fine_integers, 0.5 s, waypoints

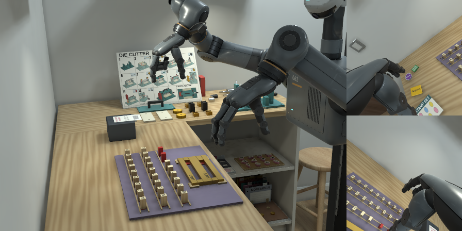R 557 -129 1149, 0 0 -100, 100 -3 0, 56, tips 17 -5 124, 28 91 125, 6 44 75, -13 40 67. L 504 336 1110, 0 0 -100, -100 0 0, 96, tips 17 13 122, 29 -106 123, 6 -107 125, -18 -107 121. Camera 875 1169 1449, -24 -92 -31, -96 26 -4
55653,-12915,114918,-22596,-21825,0,5627,1694,-503,12387,2763,9141,12525,560,4406,7533,-1310,4012,6658,50409,33620,111042,22206,-22206,-10,9600,1691,1270,12194,2906,-10600,12348,560,-10691,12459,-1799,-10702,12099

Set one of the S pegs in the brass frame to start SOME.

58352,-12471,107363,-23878,-20453,-84,2616,1703,1497,12401,2617,6999,12516,560,4340,7563,-1299,4012,6644,50427,33636,111052,22215,-22202,-5,9600,1691,1270,12194,2906,-10600,12348,560,-10691,12459,-1799,-10702,12099
